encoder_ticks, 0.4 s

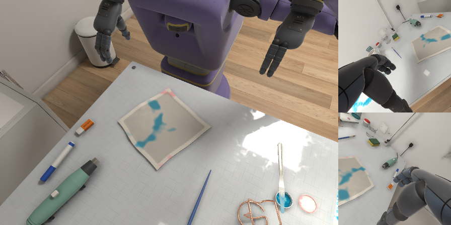R joints 132 13 -82 96 76 -96 81, 572 0 974, 0 0 -100, 100 0 0, 83, tips 17 -11 104, 26 92 107, 7 92 107. L joints -7 84 74 134 96 -100 39, 411 399 964, 0 0 -100, -100 0 0, 83, tips 17 11 104, 26 -92 107, 7 -92 107. Torso joints 118. Camera 904 383 1366, -45 -30 -84, -50 87 -5
3545,2197,1121,3145,2917,950,2975,83,17,-11,104,26,92,107,7,92,107,1968,3000,2892,3571,3135,913,2486,83,17,11,104,26,-92,107,7,-92,107,118

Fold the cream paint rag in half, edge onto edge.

3528,2156,1098,3070,2889,958,2977,52,17,10,105,26,73,107,7,73,107,1911,3124,2801,3515,3093,1070,2505,51,17,-10,105,26,-73,107,7,-73,107,118
